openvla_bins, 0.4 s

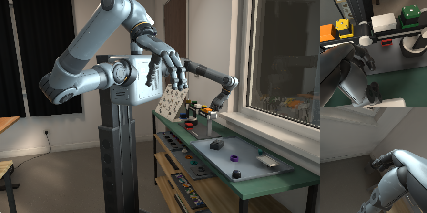R 12 -65 627, 3 98 21, 76 12 -63, 96, tips 17 -13 122, 29 106 123, 6 107 125, -18 107 121. L 396 21 1581, 11 75 66, 81 -45 37, 13, tips 17 -26 108, 26 -66 109, 6 -44 75, -13 -40 67. Base. Camera 515, -2 -98 -21

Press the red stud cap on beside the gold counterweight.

128 128 128 128 128 128 255 128 128 128 128 128 128 128 128 128 128 128 128 119 140 193 171 149 136 35 128 128 128 128 128 128 128 128 128 128 128 128 128 128 128
